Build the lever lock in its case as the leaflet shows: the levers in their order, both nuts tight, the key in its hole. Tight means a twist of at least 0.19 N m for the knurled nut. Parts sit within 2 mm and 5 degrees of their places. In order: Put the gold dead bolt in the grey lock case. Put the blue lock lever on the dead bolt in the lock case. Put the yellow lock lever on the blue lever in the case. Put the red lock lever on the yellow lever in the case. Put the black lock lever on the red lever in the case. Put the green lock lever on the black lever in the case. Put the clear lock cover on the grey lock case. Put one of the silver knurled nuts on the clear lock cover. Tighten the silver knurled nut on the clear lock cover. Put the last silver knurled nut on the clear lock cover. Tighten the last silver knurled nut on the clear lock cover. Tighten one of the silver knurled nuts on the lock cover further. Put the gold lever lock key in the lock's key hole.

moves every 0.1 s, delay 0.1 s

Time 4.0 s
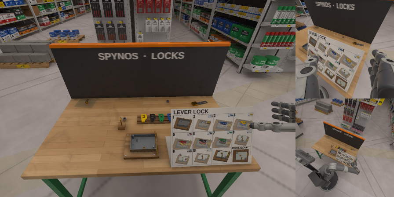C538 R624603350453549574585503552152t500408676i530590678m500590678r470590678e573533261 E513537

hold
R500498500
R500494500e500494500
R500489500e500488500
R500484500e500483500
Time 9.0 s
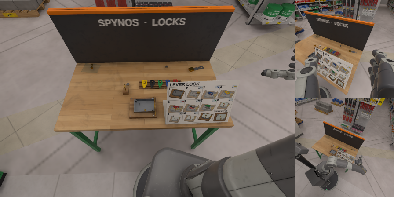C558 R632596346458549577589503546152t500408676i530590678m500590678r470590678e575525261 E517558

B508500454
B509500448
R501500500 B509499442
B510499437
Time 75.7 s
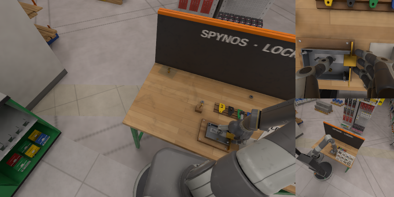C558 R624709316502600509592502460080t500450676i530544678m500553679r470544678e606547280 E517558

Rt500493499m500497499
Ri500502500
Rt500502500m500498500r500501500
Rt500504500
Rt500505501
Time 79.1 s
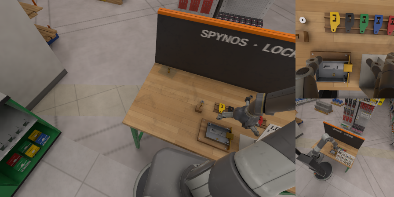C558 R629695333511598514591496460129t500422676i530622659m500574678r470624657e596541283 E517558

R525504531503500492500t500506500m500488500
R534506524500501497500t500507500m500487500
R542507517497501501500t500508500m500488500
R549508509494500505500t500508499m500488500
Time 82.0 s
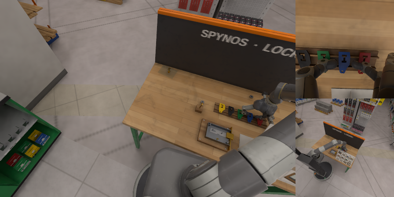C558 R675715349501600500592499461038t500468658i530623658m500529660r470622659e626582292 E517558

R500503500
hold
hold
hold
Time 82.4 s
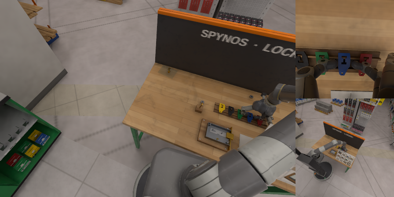C558 R675716349501600500592499461038t500468658i530623658m500529660r470622659e626583293 E517558

Rt500508500m500493500r500502498
Rt500501500i500501499m500499500
Rt500503499i500499501m500496499r500500499
Rt500502498i500495504m500496498r500496503
Rt500504500i500502498m500496501r500504496
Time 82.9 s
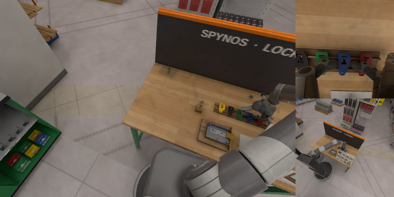C558 R675716349501600500592499461030t500472657i530621660m500525659r470617663e626583293 E517558

Rm500496501
Rt500499501m500501501
Rt500500499i500499501m500497498r500505495
Rt500501498i500493506m500496497r500499500
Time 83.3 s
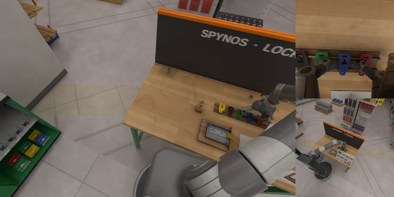C558 R675716349501600500592499461027t500473658i530624658m500523660r470619662e626583293 E517558

Rt500504498m500495498r500497503
Rt500504499i500492506r500497503
Ri500492506r500498502
Ri500492506r500497502
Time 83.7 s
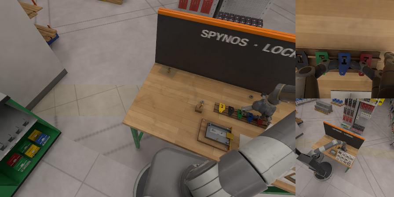C558 R675716349501600500592499461027t500473658i530614665m500523660r470614666e626583293 E517558

Ri500492505r500497502
hold
Rr500495503
R500499500i500495502
R500497500i500495503r500494504
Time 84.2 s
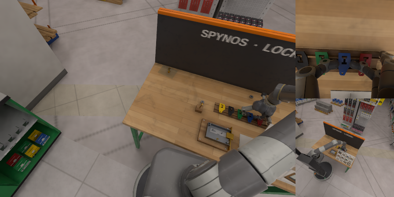C558 R676716349501600500592499461027t500473658i530606671m500523660r470613666e626583293 E517558

R498492501i500495503r500493505e499494496
R496485501501502499500e497487495
R490478500502506498500e492477494
R481473501503511497500r500499500
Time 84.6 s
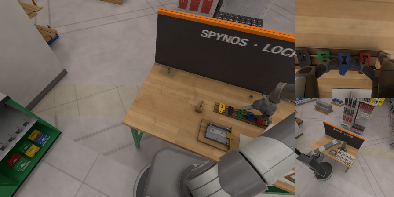C558 R674712349502600501591498459027t500473658i530600674m500523660r470607671e624577291 E517558

R469472503506517496500
R457474504508523495500
R450478503510527494500r500497501
R449481504511528495500r500495502
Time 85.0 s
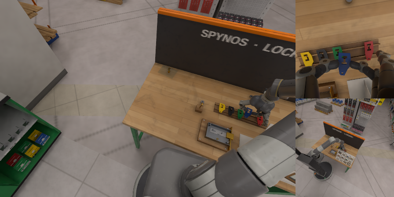C558 R659700351511599509575498434027t500473658i530600674m500523660r470606671e609557291 E517558

R450484501511528497500
R452489494509529499500r500497502
R454494484506530501500
R458500474502530504500
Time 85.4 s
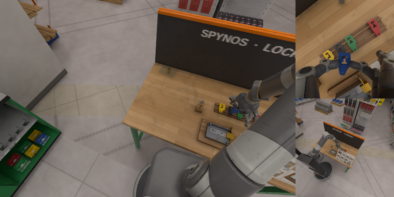C558 R638694350521596517540508409027t500473658i530600674m500523660r470601673e587543297 E517558

R463506465499530506500
R467511459497530507500
R469514457495529507500
R472515460494527506500
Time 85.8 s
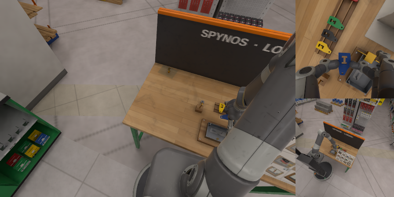C558 R622697334518598507494508401027t500473658i530600674m500523660r470600674e576541300 E517558

R477515467494522505500e486506517
R484514477496516503500e489508518
R490513486497510502500e494509515
R496510493498504501500e498508510
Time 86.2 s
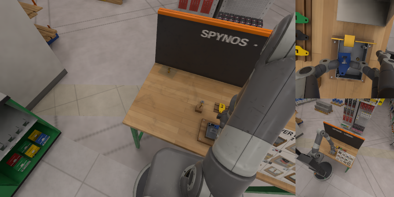C558 R612704321513599496464501407027t500473658i530600674m500523660r470600674e572544306 E517558

R498506498e499505506
R500502500
R500500500500500500500
hold
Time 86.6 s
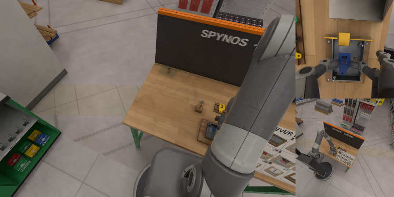C558 R612706320512599495462500408027t500473658i530600674m500523660r470600674e572545308 E517558

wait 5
R500501500501500500500
R500502501
R500502501502500499500
R500503501502500499500
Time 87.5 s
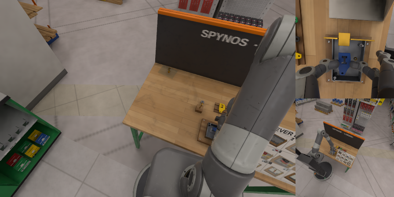C558 R612707320512599496462501408027t500473658i530600674m500523660r470600674e573545308 E517558

R500504500
R500505499
R500504499
R500503500
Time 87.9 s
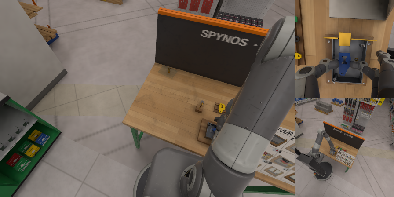C558 R612708320513599497462502408027t500473658i530600674m500523660r470600674e575546308 E517558

hold
hold
hold
hold
hold
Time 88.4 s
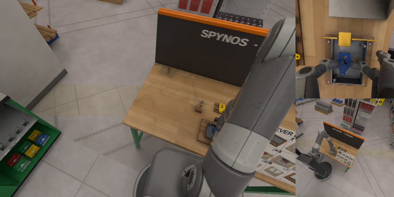C558 R612709320513599497462502408027t500473658i530600674m500523660r470600674e575547308 E517558

Rt500502499m500497499
Rt500499500m500499500
Rt500498500m500502500
Rt500497500m500503500
Rt500496500i500507496m500506500r500507496
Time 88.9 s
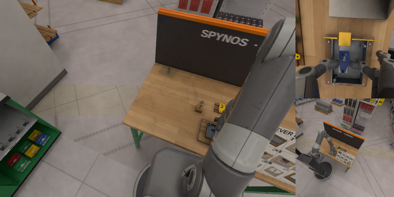C558 R612709320513599497462503408030t500472658i530600674m500525660r470600674e575547308 E517558

Ri500515490r500516490
Ri500516490r500516490
Ri500515489m500501500r500515489
Ri500511492r500510492
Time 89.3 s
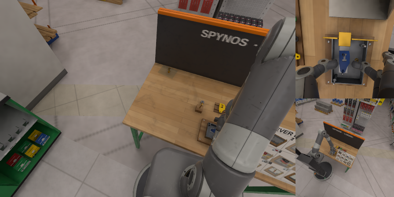C558 R612709320513599497462503408037t500469658i530617663m500529660r470617664e575546308 E517558

Ri500507494r500507494
Rr500504496
Ri500502498
Rr500502499
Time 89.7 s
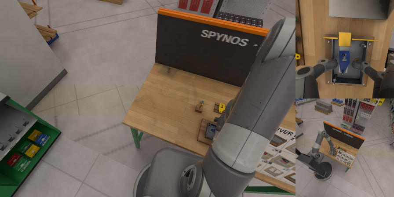C558 R612709320513599497462503408038t500468658i530624657m500529660r470624657e575547308 E517558

R500499500
R500497500
R500492500501499500500
R500485501
R502479505501495500500
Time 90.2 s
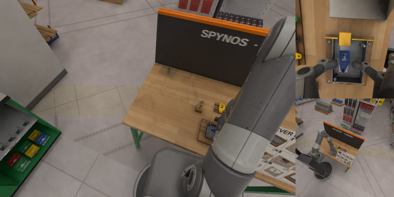C558 R612706320513599498462503407038t500468658i530624657m500529660r470625657e573544306 E517558

R505475512502488499500
R510476519504480497500
R514480527506472496500
R517486535505466495500
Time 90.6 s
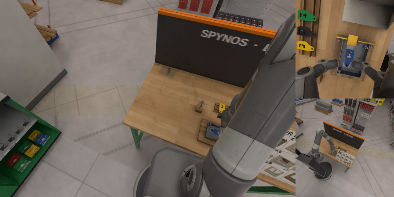C558 R615696327515599506485508401037t500468658i530624657m500529660r470625657e573537297 E517558

R519491539504463493500
R519498542501462494500
R519504542496462496500
R519511542491462499500e530524515
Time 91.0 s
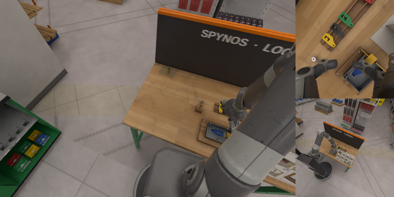C558 R623693344517597518542509410037t500468658i530625657m500529660r470625657e582541297 E517558

R518516542487463501500e533533520
R517519538486467503500
R515521532488472504500
R511520523492479504500
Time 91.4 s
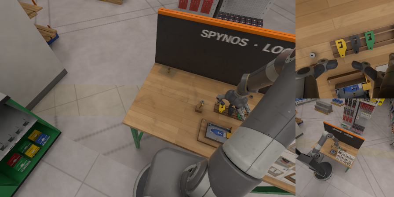C558 R631700361507600505582497443037t500468658i530625657m500529660r470625657e596557306 E517558

R506517515495487503500
R503512508498493501500
R501508503
R500504500
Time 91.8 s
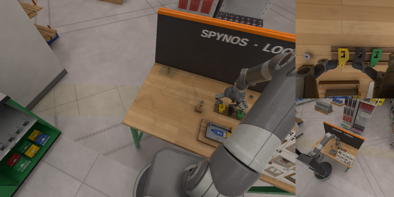C558 R633707367503600499592497460037t500468658i530625657m500529660r470625657e600565310 E517558

hold
R500500500
hold
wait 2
R500503500t500499500m500502500
